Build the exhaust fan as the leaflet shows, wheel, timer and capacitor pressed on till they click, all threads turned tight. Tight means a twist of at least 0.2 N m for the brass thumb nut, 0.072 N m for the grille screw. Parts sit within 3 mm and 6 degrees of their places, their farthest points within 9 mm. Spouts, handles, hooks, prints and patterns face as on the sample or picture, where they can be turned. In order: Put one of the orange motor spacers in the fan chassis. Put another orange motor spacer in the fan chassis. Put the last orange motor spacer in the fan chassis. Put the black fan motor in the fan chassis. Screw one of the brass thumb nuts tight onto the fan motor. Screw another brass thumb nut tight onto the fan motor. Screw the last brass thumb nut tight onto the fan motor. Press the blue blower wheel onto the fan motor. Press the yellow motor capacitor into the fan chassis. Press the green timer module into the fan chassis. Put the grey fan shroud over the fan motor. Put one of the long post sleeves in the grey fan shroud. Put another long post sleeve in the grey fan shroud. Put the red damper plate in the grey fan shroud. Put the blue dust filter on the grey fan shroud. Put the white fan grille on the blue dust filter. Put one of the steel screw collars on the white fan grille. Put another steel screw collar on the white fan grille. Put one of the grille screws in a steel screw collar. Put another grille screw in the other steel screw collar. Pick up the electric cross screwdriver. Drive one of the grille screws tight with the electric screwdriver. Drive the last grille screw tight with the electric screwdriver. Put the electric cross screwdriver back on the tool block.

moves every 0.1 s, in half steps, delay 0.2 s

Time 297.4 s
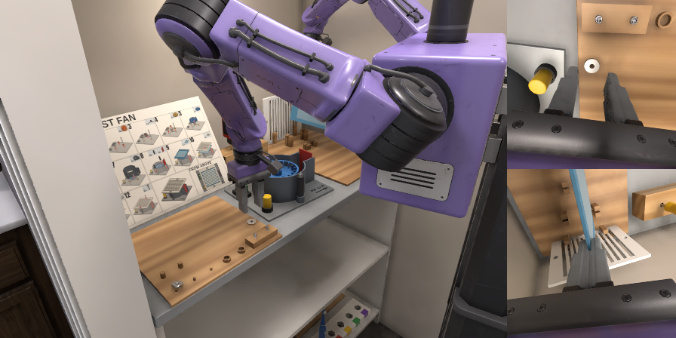C526 R539570567479596484428474435003e571490498 L491618432500600500417500444035e480505372

R459524402464502541500e540484513
R460522401464502541500e540488519
R461522403464502541500e541494525
R461520403464502541500e541500529
R462520405464502541500e539508535
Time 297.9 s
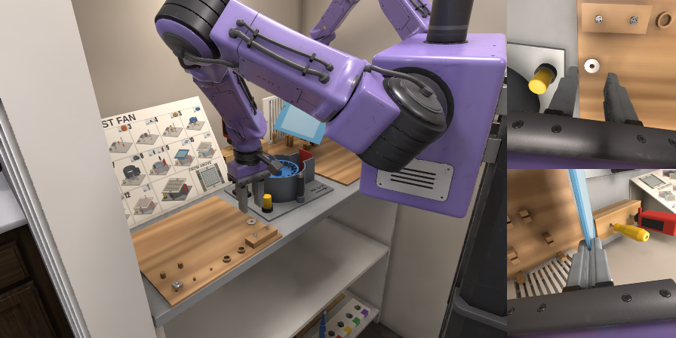C526 R531574548454581463440441446003e578486499 L491618432500600500417500444035e480505371

R462520405464502541500
R464520406464502541500
R463518407467502540500
R465518408467502540500e526540553
R465518408467502540500e519550556
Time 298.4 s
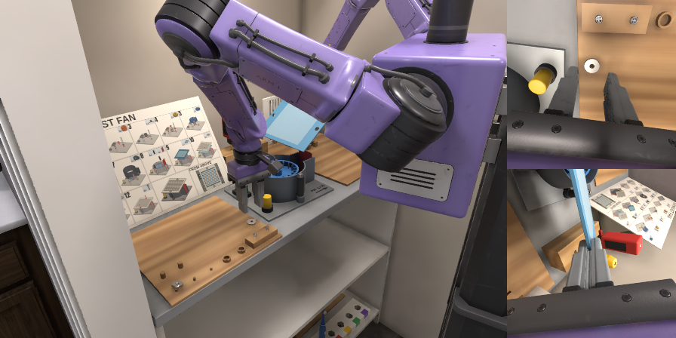C526 R523578529434554448459416465003e586488506 L491618432500600500417500444035e480505371

R467520408464502541500e514562559
R470522415464502541500
R473532424465502539500
R476556437472502532500
R483582448479502522500e471612548
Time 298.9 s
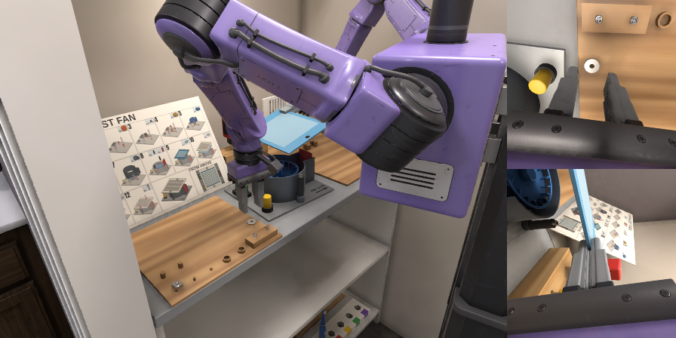C526 R516582510423520440485402486003e590497517 L491618432500600500417500444035e480505371

R488602465
R495608479
R499592492
R501570496500500500500
R501540498
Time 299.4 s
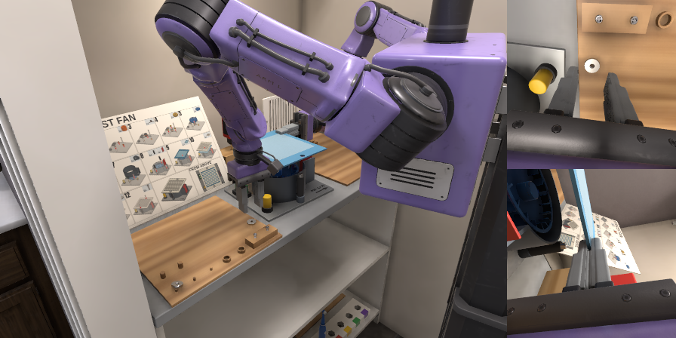C526 R512597501421500439500400500003e585519526 L491618432500600500417500444035e480505372

R501520498
hold
hold
hold
hold
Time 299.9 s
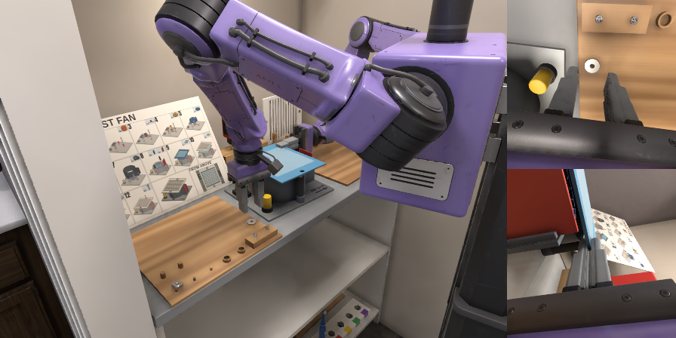C526 R512606500421500439500400500003e583527527 L491618432500600500417500444035e480505372

R500502503500502500500
R500504503500504500500
hold
R499504502
hold
hold
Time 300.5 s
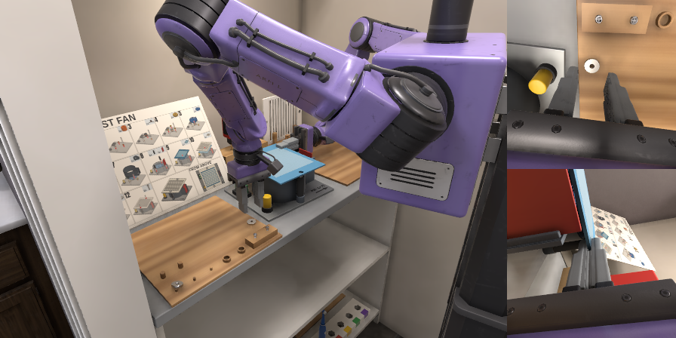C526 R512606501420500440500400500003e583527527 L491618432500600500417500444035e480505372

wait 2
R501502498
R501506498
R501510498498500499500
R500514500
R500514500e490512497
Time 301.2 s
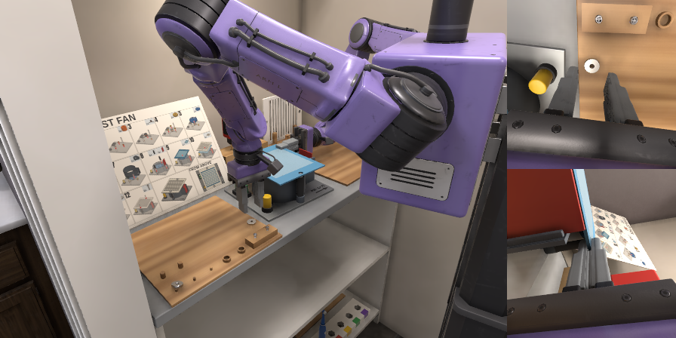C526 R512607501420500440500400500003e583528528 L491618432500600500417500444035e480505372

R500510500
hold
hold
hold
R500502500500500500510
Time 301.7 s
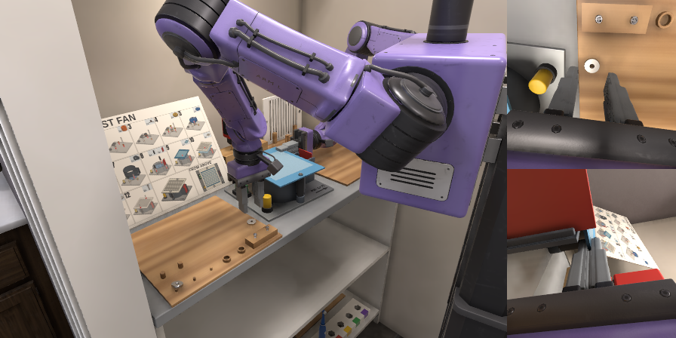C526 R512609501420500440500400501003e582530527 L491618432500600500417500444035e480505372

hold
hold
hold
hold
hold
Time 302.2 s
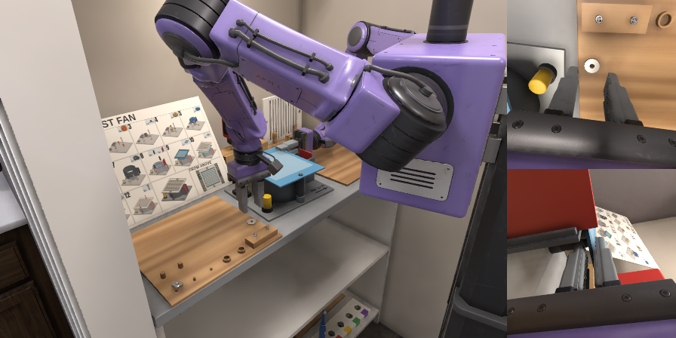C526 R512609501420500440500400501013e582530527 L491618432500600500417500444035e480505372

R513500509
R526500519
R540500531
R545496540503500500500
R540492543510494500500
R530488544518486498500
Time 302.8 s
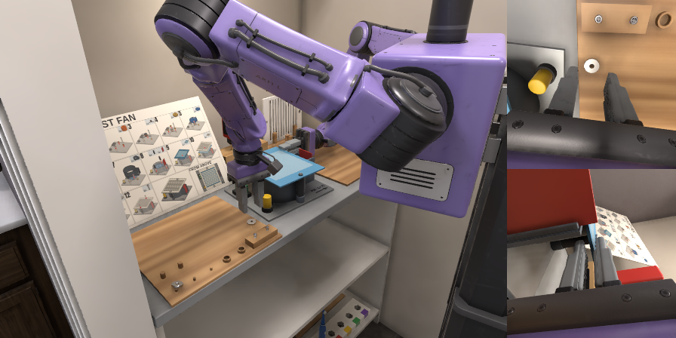C526 R515609503420500440500400501013e584530528 L491618432500600500417500444035e480505372

R520482544530478496500e493460490
R515478548537472497500e481450482
R514474552540470496500e478450479
R517474556541470497500e481452479
R515472558541470497500
